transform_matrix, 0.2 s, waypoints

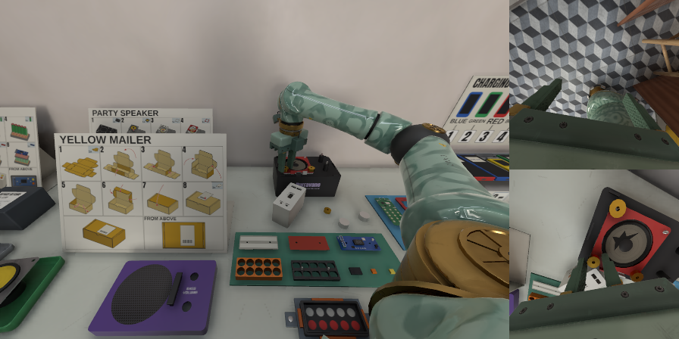R 484 -490 934, 1 1 -100, -15 -99 -1, 28. L 381 327 640, 0 -1 -100, 17 -99 0, 110. Base. Head -44 34. Camera 185 -62 1267, 60 -58 -56, -69 -72 0
right matrix: 0.988 -0.153 0.011 0.484 -0.153 -0.988 0.007 -0.490 0.010 -0.009 -1.000 0.934; gripper: 0.028
left matrix: 0.985 0.171 -0.001 0.381 0.171 -0.985 -0.005 0.327 -0.002 0.005 -1.000 0.640; gripper: 0.110
base: 0.000 0.000 0.000
head: -0.766 0.593

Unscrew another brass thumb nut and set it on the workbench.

right matrix: 0.849 -0.528 0.007 0.484 -0.528 -0.849 0.008 -0.490 0.002 -0.010 -1.000 0.934
